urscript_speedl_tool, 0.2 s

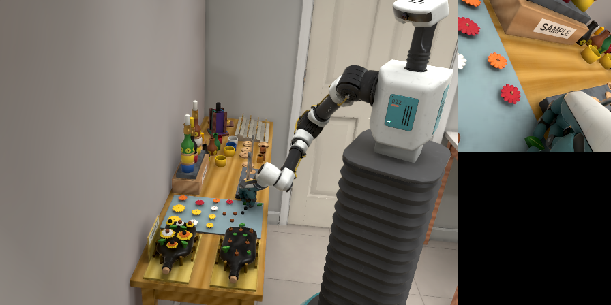R 108 982 1490, 0 100 -1, -53 0 85, 2, tips 18 34 105, 18 59 107, 6 44 71, -10 40 63, -21 39 57. Base. Camera 977, 2 45 89, 100 -4 0

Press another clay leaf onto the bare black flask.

speedl(in_tool([0.001, 0.000, -0.036, 0.00, 0.00, 0.00]), a=5)
rq_move(255)
set_thumb([0.005, 0.008, 0.000])
set_index([0.000, 0.000, 0.000])
set_middle([0.000, 0.000, -0.005])
set_ring([0.000, 0.000, -0.007])
set_little([0.000, 0.005, -0.011])
set_base([0.000, 0.000, 0.00])
